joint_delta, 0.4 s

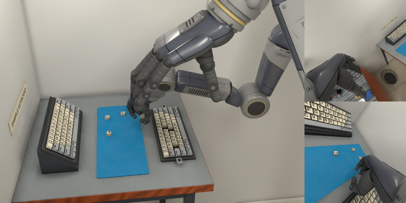R joints 12 20 -14 84 -23 -80 49, 537 -290 39, -1 0 -100, 68 -74 -1, 11, tips 17 29 107, 17 65 108, 6 44 74, -10 40 66, -21 39 60. L joints 54 94 -36 99 75 -115 35, 454 274 475, 0 0 -100, -100 0 0, 96, tips 15 12 123, 21 -106 124, 4 -106 125, -13 -107 122, -28 -104 102. Torso joints 676. Base. Camera 498 743 750, -1 -85 -52, -100 1 0

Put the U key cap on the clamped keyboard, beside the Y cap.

R578638520292683682205501t501499501i500500500m500500500r500500500l500500500 B500500500
